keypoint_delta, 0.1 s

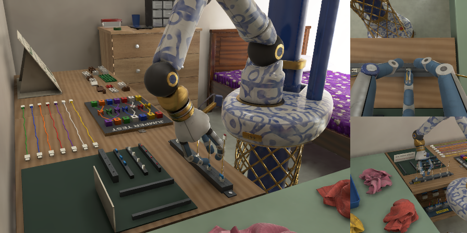R 94 375 711, 49 84 24, 0 28 -96, 22, tips 0 -19 146, 16 10 147, -16 10 146. Camera 430, 0 36 93, 100 -1 0

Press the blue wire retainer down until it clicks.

R500505500500498500500499500t500500500i500500500m500500500
